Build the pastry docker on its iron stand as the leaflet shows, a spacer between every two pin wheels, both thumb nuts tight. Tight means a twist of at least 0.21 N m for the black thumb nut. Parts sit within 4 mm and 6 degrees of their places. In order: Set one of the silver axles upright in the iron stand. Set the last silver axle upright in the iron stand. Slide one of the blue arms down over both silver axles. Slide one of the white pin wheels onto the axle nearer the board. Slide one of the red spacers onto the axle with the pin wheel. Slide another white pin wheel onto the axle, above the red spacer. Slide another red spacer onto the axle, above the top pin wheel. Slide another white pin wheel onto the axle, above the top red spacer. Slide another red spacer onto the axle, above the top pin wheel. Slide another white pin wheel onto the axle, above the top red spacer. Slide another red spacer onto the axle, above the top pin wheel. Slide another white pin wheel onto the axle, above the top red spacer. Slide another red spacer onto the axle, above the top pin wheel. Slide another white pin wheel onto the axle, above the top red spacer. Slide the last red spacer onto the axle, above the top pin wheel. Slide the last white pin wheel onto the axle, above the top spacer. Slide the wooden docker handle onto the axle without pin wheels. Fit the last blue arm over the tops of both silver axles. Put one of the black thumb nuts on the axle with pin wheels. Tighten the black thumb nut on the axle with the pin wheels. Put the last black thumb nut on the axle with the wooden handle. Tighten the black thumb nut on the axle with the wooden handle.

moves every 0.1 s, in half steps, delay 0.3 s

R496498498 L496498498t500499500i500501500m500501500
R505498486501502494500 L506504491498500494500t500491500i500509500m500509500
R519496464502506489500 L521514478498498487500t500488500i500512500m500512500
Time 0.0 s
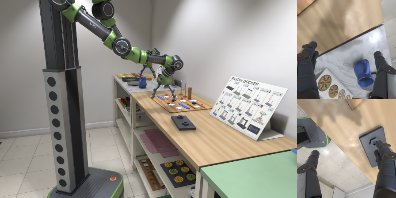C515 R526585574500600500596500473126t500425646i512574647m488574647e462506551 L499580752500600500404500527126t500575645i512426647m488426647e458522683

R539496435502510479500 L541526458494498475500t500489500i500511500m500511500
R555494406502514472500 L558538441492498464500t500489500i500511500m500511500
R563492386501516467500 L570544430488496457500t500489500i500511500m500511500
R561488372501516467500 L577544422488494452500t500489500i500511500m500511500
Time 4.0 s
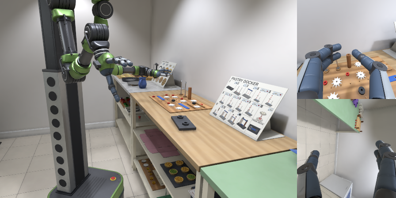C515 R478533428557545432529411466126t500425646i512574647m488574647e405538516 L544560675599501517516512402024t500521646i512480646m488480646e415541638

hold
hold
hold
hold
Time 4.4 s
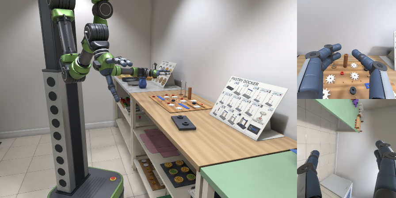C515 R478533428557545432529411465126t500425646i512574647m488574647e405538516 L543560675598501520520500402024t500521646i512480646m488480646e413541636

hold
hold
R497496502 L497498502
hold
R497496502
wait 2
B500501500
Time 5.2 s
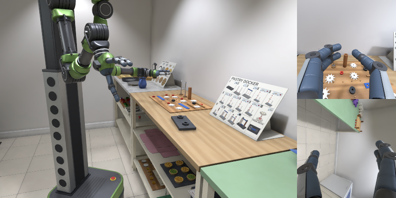C515 R478533428557545432529411465126t500425646i512574647m488574647e405538516 L542560675598501520520500402024t500521646i512480646m488480646e413541636

B503509501
B509522504
B515536506
B519547508
B521554509
L503504508 B522557510
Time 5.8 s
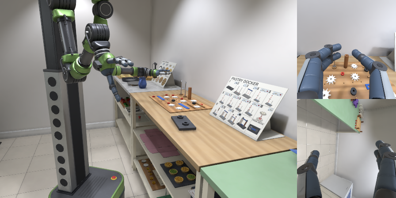C515 R481533431558545432529411465126t500425646i512574647m488574647e411538523 L544559679598500521521500402024t500521646i512480646m488480646e418541643

B521554509
B518547508
B514535506
B509521504
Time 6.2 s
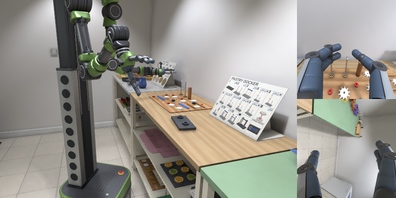C515 R504532458560545434531411467126t500425646i512574647m488574647e427538543 L560561707597501523523500403024t500521646i512480646m488480646e431541663

hold
hold
hold
hold
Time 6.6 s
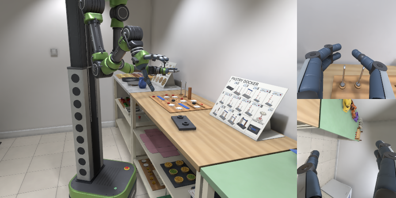C515 R512532469560545434531411467126t500425646i512574647m488574647e434538552 L564561718597501525525500403024t500521646i512480646m488480646e436541672

hold
hold
R502498506 L501504504
R497508502e500510500 L498510501e500510500
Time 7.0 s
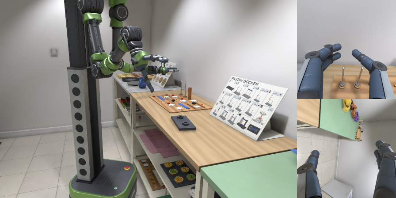C515 R511533466560545435531411467126t500425646i512574647m488574647e434538552 L563560716597500525525500403024t500521646i512480646m488480646e436541672

R494524499e500526500 L496522498e500526500
R493544497e500542500 L494540499e500542500
R497560500e497554502 L497558500e501552502
R498566501e498558504 L498566501e504556502
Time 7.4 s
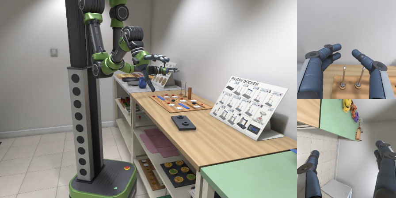C515 R511533468560545434531411467126t500425646i512574647m488574647e434539552 L564561717597501525525500403024t500521646i512480646m488480646e436542672

R500562503e497558502 L500566503e501558502
R498560501e498558501 L498562501e501558502
R498556501e500558500 L498558501e500558500
R497556500e502558499 L497554500e500558500
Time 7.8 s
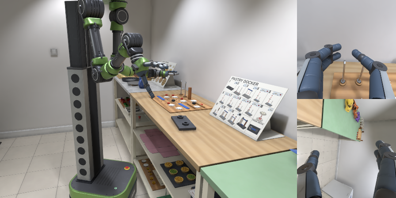C515 R511542467560545434531411467126t500425646i512574647m488574647e433548552 L564570717597500525525500403024t500521646i512480646m488480646e436550673

R497554500e502558499 L497554500e500558500
R498556501e502558499 L498556501e500558500
R498556501e502558499 L498558501e500558500
R498554501e502558499 L498554501e500558500
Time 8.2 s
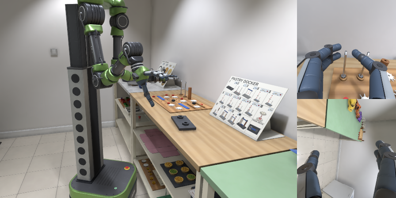C515 R511552467560545434531411467126t500425646i512574647m488574647e433557552 L564579717597500525525500403024t500521646i512480646m488480646e436560673

R498544501e505556494 L498544501e499558498
R498528501e505540494 L498528501e499542498
hold
hold
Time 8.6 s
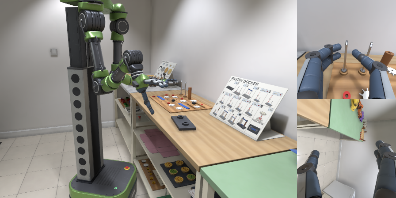C515 R511562467560545434531411467126t500425646i512574647m488574647e434566552 L564589717597500525525500403024t500521646i512480646m488480646e436569672

hold
L516502506
L535502512
L551500515
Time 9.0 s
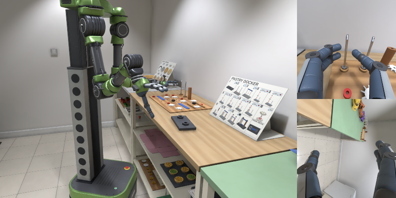C515 R511563467560545434531411467126t500425646i512574647m488574647e434569552 L564591717597501525525500403024t500521646i512480646m488480646e436572672

L551500515
R498498501 L544500513
L535500512
L525498507
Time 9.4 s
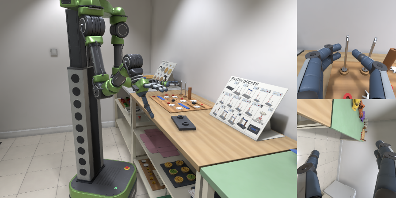C515 R511563467560545434531411467126t500425646i512574647m488574647e434569552 L570591719597500525525500403024t500521646i512480646m488480646e441572676

hold
hold
hold
hold
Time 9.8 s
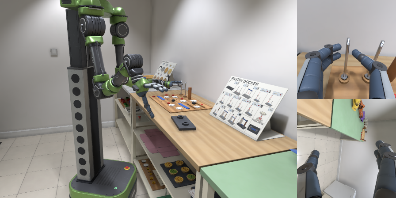C515 R511563467560545434531411467126t500425646i512574647m488574647e434569552 L575591720597500525525500403024t500521646i512480646m488480646e445572679

Lt500495500i500504500m500504500
Lt500494500i500505500m500505500
Lt500494500
Lt500494500i500505500m500505500
Lt500494500i500505500m500505500
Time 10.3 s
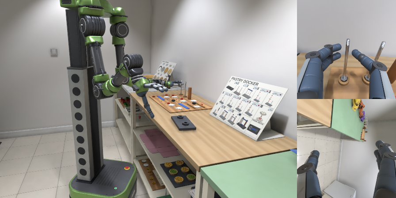C515 R511563467560545434531411467126t500425646i512574647m488574647e434569552 L575591720597501525525500403020t500519646i512482646m488482646e445572679

Lt500494500i500505500m500505500
Lt500494500i500505500m500505500
Lt500499500i500501500m500502500
Lt500496498i500503499m500502499
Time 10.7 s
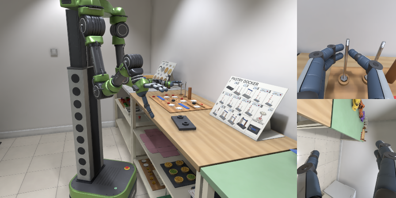C515 R511563467560545434531411467126t500425646i512574647m488574647e434569552 L575591720597501525525500403007t500512646i512487647m488487647e445572679

Lt500493496i500505498m500505498
Lt500492496
Li500506498m500506498
hold
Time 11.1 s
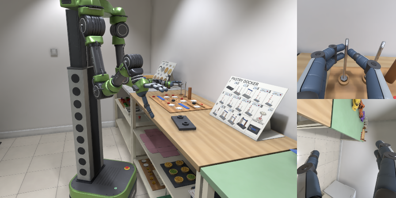C515 R511563467560545434531411467126t500425646i512574647m488574647e434569552 L575591720597501525525500403004t500510646i512488647m488489647e445572679

Li500507497
hold
hold
L498488501
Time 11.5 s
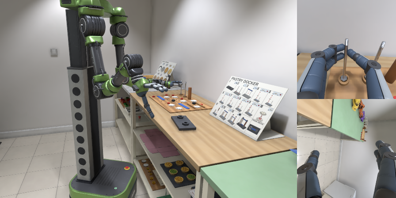C515 R511563467560545434531411467126t500425646i512574647m488574647e434569552 L575591720597501525525500403004t500509645i512488647m488489647e445572679

L498476501
L498460501
L496450495
L493446470502506499500
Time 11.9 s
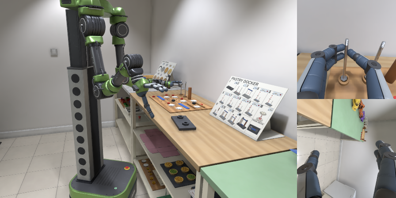C515 R511563467560545434531411467126t500425646i512574647m488574647e434569552 L575591720597501525525500403003t500510645i512489647m488489647e445572679

L490448438500512497500
L486464402500520497500
L483478377499524498500
L482490362500526500500
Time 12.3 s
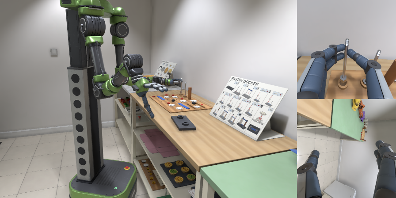C515 R511563467560545434531411467126t500425646i512574647m488574647e434569552 L575583718597500523523500403003t500510645i512489647m488489647e443572677

L480496356500528500500
L480498356500530500500
L480498356500530500500
L482498355500530500500
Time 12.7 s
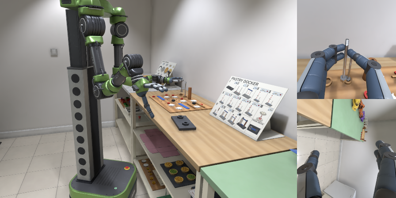C515 R511563467560545434531411467126t500425646i512574647m488574647e434569552 L573580696600500510510500400003t500510645i512489647m488489647e436572674

L482498355499530498500
L481498354499530498500
L480498356499530498500
L482496355500530500500
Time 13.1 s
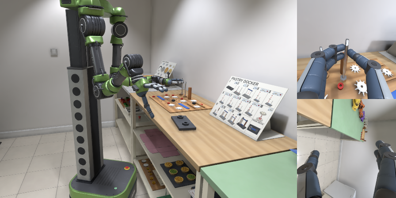C515 R511563467560545434531411467126t500425646i512574647m488574647e434569552 L570580676600500496496500400003t500510645i512489647m488489647e431571674

L482496355500530500500
L482496355500530500500
L482498355500530500500
L482498355500530500500
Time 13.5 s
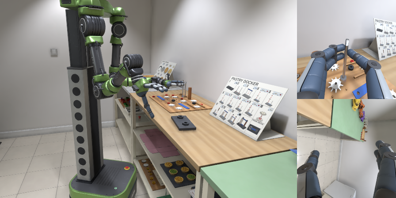C515 R511563467560545434531411467126t500425646i512574647m488574647e434569552 L568580652598500481481500402003t500510645i512489647m488489647e431571677

L482498355500530500500
L482498355500530500500t500493498i500506498m500507497
L482498355500530500500
L482498355500530500500
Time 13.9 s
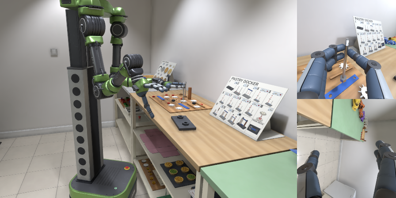C515 R511563467560545434531411467126t500425646i512574647m488574647e434569552 L565579626593500464464500407003t500510645i512489647m488489647e434572679

L482498355500530500500
L485496356500530500500
L485496356500530500500
L484496354500530500500
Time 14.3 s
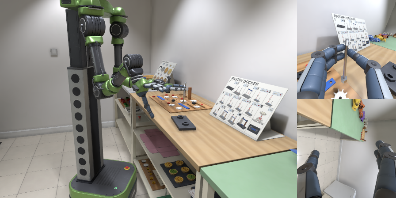C515 R511563467560545434531411467126t500425646i512574647m488574647e434569552 L563579605588500452452500412003t500510646i512489647m488489646e442572677

L482498355500528500500
L482498355500528500500
L483498357500528500500
L483496357500530500500
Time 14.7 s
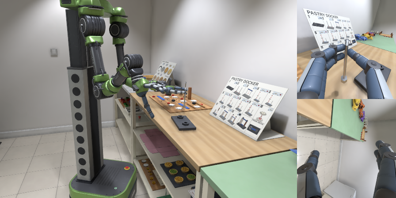C515 R511563467560545434531411467126t500425646i512574647m488574647e434569552 L560579579578500437437500422003t500510646i512489647m488489646e453571671

L483496357500530500500
L483496360500530500500
L484498368500526500500
L486506392500522500500
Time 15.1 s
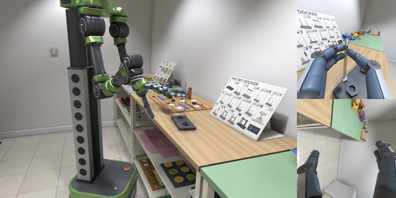C515 R511563467560545434531411467126t500425646i512574647m488574647e434569552 L558579558569500428428500431003t500510646i512489647m488489646e464568661

L490514421500516500500
L493514456
hold
hold
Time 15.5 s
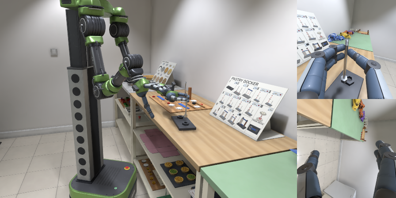C515 R511563467560545434531411467126t500425646i512574647m488574647e434569552 L555580536558499418418500442003t500510646i512489647m488489646e474562649

hold
L498496501
hold
hold
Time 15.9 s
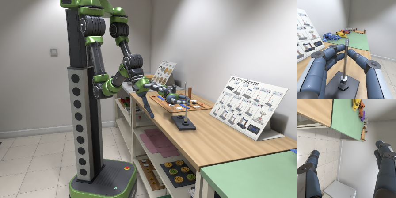C515 R511563467560545434531411467126t500425646i512574647m488574647e434569552 L555582534556499417417500444003t500510646i512489647m488489646e476561647

hold
L497502502502502499500
L497508502
L497512502500502497500
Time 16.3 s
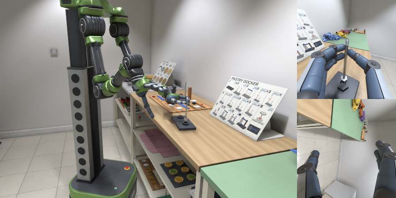C515 R511563467560545434531411467126t500425646i512574647m488574647e434569552 L555581533556500417417500444003t500510646i512489647m488489646e476561647

L498514501
L498514501
L498514501500500497500
L497514502
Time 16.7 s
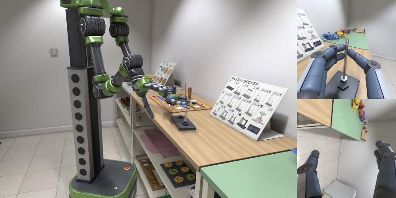C515 R511563467560545434531411467126t500425646i512574647m488574647e434569552 L554583533555499417417501445003t500510646i512489647m488489646e477560646

L497512502
L498514504
L500514503
L500514503
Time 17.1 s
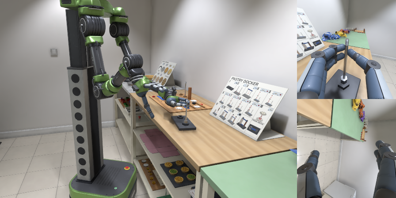C515 R511563467560545434531411467126t500425646i512574647m488574647e434569552 L554586533555499417417502445003t500510646i512489647m488489646e477560645

L498512501m500505498
hold
L497504502
L500498503
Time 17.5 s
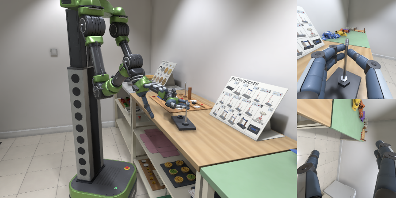C515 R511563467560545434531411467126t500425646i512574647m488574647e434569552 L555588533555499417417502445003t500510646i512489647m488489646e478559645

L497498502
hold
L497498502
hold
hold
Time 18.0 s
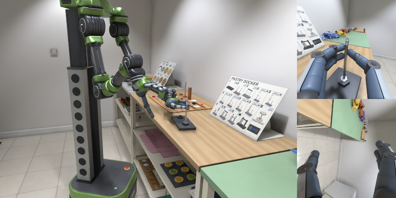C515 R511563467560545434531411467126t500425646i512574647m488574647e434569552 L555588533555499417417502445003t500510646i512489647m488489646e478559645

Li500505498
Lt500497499i500503499m500503499
L496494505t500501500i500499500m500499500
L486492522t500502500i500498500m500498500
L476488545t500503500i500497500m500497500
L476486579500498500500t500504500i500496500m500496500
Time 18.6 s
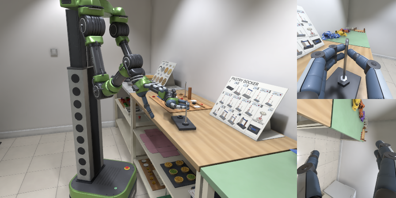C515 R511563467560545434531411467126t500425646i512574647m488574647e434569552 L554588533555499417417502445005t500511646i512488647m488488647e478559645

L484488608500494500500t500509500i500492500m500492500
L499492632497490500500t500509499i500494500m500494500
L510496643497488500500t500506499
L516500649497486500500
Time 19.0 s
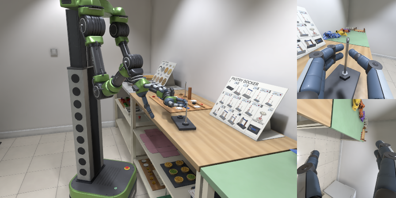C515 R511563467560545435531411467126t500425646i512574647m488574647e434569552 L551587543556500417417502444015t500516646i512483647m488484647e471565653

L519500649500486500500m500499500
L519500649500486500500
L520500651500486500500
L518500652497486500500
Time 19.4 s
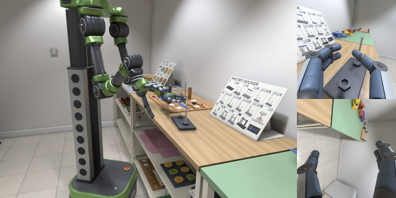C515 R511563467560545435531411467126t500425646i512574647m488574647e434569552 L554587565561499421421501439025t500522645i512480647m488480647e461569665

L520500651497484500500
L520500651497484500500
L520500651500484500500
L520500651500486500500
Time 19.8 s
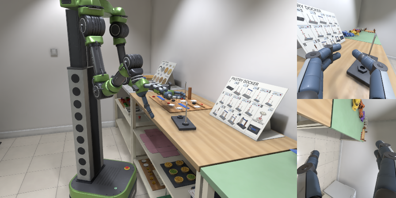C515 R511563467560545434531411467126t500425646i512574647m488574647e434569552 L557587589567499426426501433025t500522645i512480647m488480647e453571673

L520500651500486500500
L520502651500484500500
L520500651500484500500
L520502651498484501500
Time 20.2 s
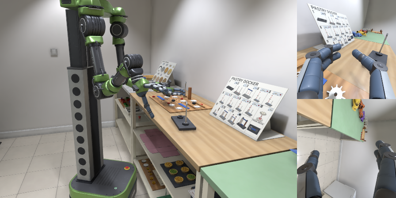C515 R511563467560545434531411467126t500425646i512574647m488574647e434569552 L561587616573499432432501427025t500522645i512480647m488479647e448572676

L520502651498484501500
L523502651498486501500
L523500651500486500500
L523500651500486500500
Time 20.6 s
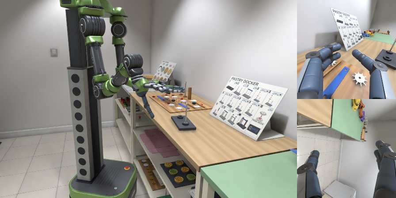C515 R511563467560545434531411467126t500425646i512574647m488574647e434569552 L564587636578500437437500422025t500522645i512480647m488479647e447572677

L521500652500484500500
L520500651500484500500
L520500651500484500500
L523500651500484500500
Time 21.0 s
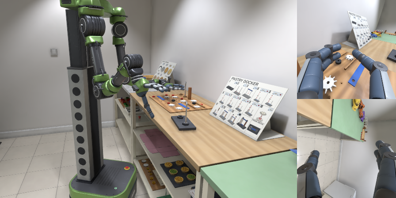C515 R511563467560545434531411467126t500425646i512574647m488574647e434569552 L567588660582500443443500418025t500522645i512480647m488479647e451572680

L523500651500486500500
L520502648500486500500
L519504639500486500500
L513510614500488500500
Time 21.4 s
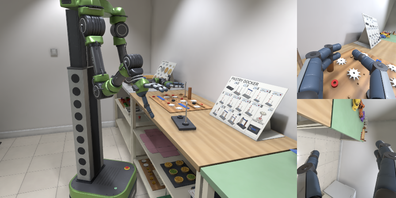C515 R511563467560545434531411467126t500425646i512574647m488574647e434569552 L571588684587500450450500413025t500522645i512480647m488479647e458570685

L511516583
L505514548
L502508523500496500500
hold
